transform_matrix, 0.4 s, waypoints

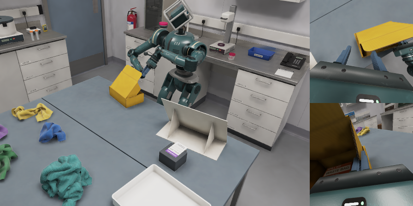R 504 -172 101, 99 -7 -10, -8 -99 -6, 2. L 448 58 247, 61 -16 -77, -48 -85 -20, 60. Base. Camera 1474 1386 1028, -56 -64 -53, -77 64 4
right matrix: 0.092 -0.076 0.993 0.504 -0.071 -0.995 -0.070 -0.172 0.993 -0.065 -0.097 0.101; gripper: 0.002
left matrix: 0.625 -0.485 0.611 0.448 -0.501 -0.850 -0.162 0.058 0.598 -0.205 -0.775 0.247; gripper: 0.060
base: 0.000 0.000 0.000

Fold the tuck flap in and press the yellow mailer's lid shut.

right matrix: 0.086 -0.079 0.993 0.505 -0.071 -0.995 -0.073 -0.172 0.994 -0.064 -0.091 0.101; gripper: 0.003
left matrix: 0.522 -0.686 0.506 0.457 -0.718 -0.674 -0.173 0.050 0.460 -0.273 -0.845 0.287
